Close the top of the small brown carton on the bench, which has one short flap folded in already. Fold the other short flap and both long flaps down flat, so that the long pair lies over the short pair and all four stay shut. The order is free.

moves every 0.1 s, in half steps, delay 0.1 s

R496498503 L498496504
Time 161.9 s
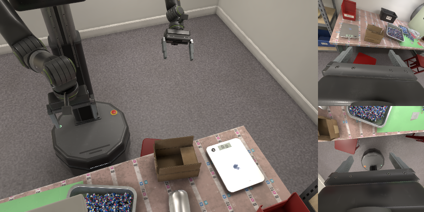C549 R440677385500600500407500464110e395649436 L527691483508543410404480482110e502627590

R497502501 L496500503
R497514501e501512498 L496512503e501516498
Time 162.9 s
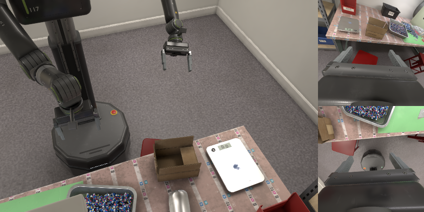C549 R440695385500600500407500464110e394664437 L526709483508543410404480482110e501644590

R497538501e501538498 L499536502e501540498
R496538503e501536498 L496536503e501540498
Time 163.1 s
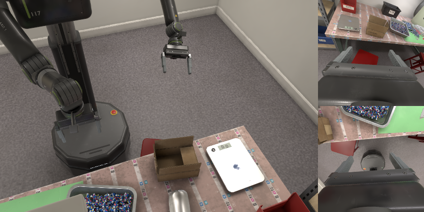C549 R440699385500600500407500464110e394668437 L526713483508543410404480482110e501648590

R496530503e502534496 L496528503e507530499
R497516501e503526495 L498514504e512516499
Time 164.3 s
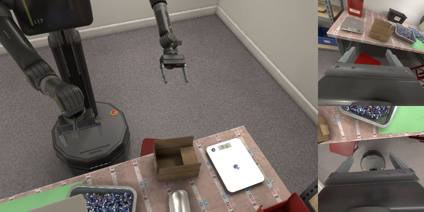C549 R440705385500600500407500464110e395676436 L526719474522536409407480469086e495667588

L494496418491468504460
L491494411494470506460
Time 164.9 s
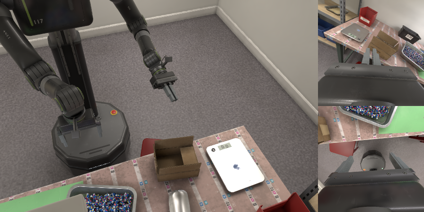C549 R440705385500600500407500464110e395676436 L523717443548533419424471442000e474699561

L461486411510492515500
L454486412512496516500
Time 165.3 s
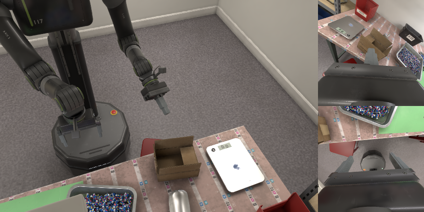C549 R440705385500600500407500464110e395676437 L514715422548545424430467436000e465708534

L439486420521508511500
L438490424522512510500
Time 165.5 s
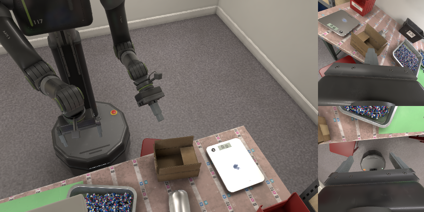C549 R440705385500600500407500464110e395676437 L507713413544552427431469435000e461709521

L437494430526516507500
L445500441530518503500
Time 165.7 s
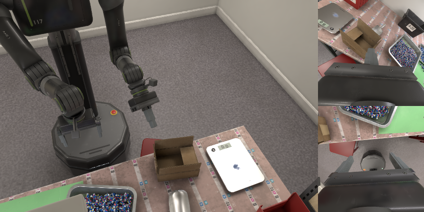C549 R440705385500600500407500464110e395676437 L501713404539560430428472436000e458708510

L456506454530518498500
L468516467530516495500
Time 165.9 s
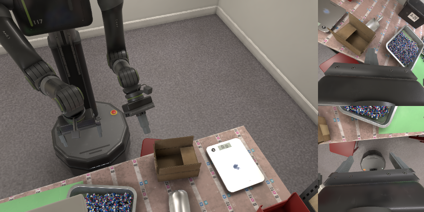C549 R440705385500600500407500464110e395676437 L495713398534569436424480438000e456706499

L479522475530514495500
L490526485529512493500
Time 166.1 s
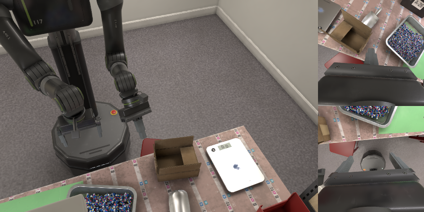C549 R440705385500600500407500464110e395676437 L492715394531575442420488441000e456704492

L498526495524510493500
L501516498514506494500
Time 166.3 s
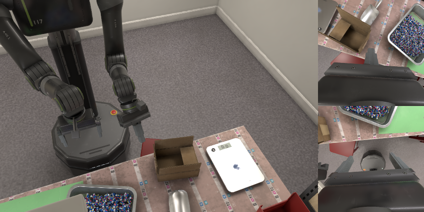C549 R440705385500600500407500464110e395676437 L491719393531580449417497444000e456702488

L502504501
hold
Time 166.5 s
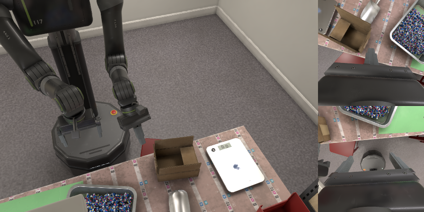C549 R440705385500600500407500464110e395676437 L492720392532582452416501445000e457701486

hold
hold
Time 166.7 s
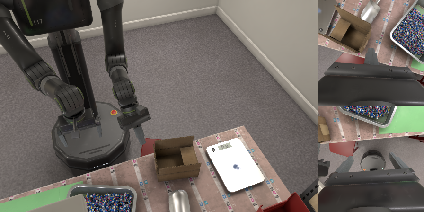C549 R440705385500600500407500464110e395676437 L492720393532582452416500445000e457701486

hold
hold
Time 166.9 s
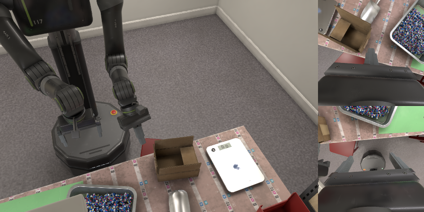C549 R440705385500600500407500464110e395676437 L492720393532582452416500445000e457701486

L496496503
hold
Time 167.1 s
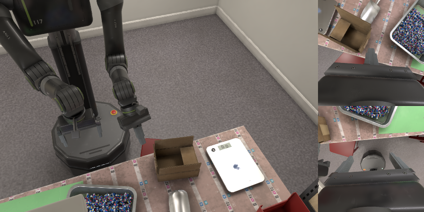C549 R440705385500600500407500464110e395676437 L492720393532582452416500445000e457701486

hold
hold
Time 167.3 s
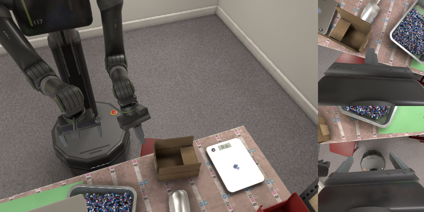C549 R440705385500600500407500464110e395676437 L492720393532582452416500445000e457701486

L504516493505500503500
L509534487510502507500
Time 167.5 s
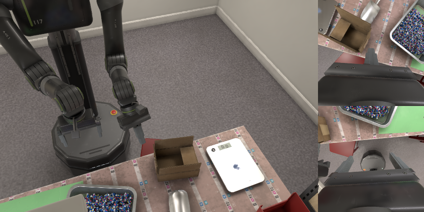C549 R440705385500600500407500464110e395676437 L492720392531582452416500445000e457701486

L517544484511502508500
L519544485513500509500
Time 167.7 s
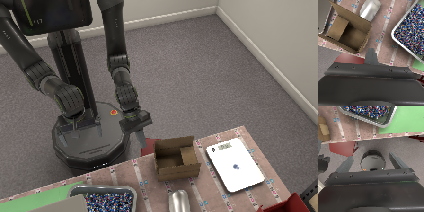C549 R440705385500600500407500464110e395676437 L493725391528585456416500446000e460700484

L522530493510500507500
L524514502
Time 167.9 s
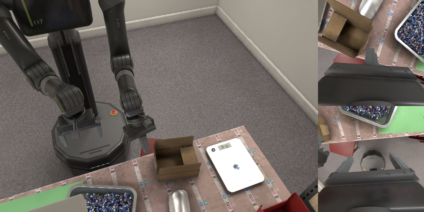C549 R440705385500600500407500464110e395676437 L496730389525588460416500446000e464698481

L530508507504502502500
L538508509505500503500
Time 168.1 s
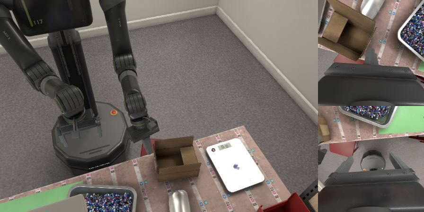C549 R440705385500600500407500464110e395676437 L499732389524589461416500446000e467697481

L538516509507500504500
L535524507509500505500
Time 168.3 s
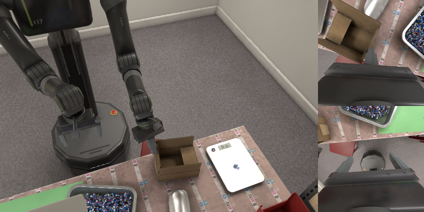C549 R440705385500600500407500464110e395676437 L504733390523590463416500446000e471696480

L528528506511500506500
L520532506510500507500
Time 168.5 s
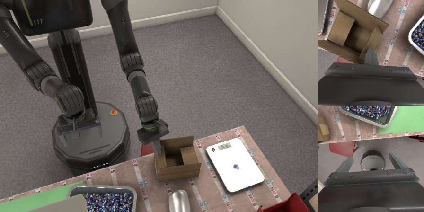C549 R440705385500600500407500464110e395676437 L508736390521592467416500446000e475694480

L511528506506500506500
L504522505505500503500
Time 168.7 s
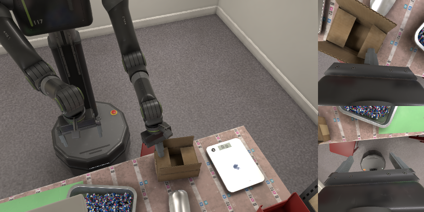C549 R440705385500600500407500464110e395676437 L510740391518594470416499446000e478692478

hold
L497500501
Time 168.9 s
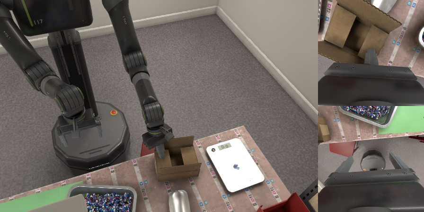C549 R440705385500600500407500464110e395676437 L510742391518594472416500446000e479691477

hold
hold
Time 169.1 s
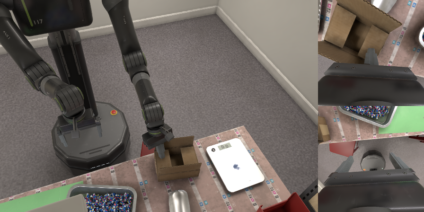C549 R440705385500600500407500464110e395676437 L510742391518594472416500446000e479691477

L504482502495500497500
L511462506489500492500
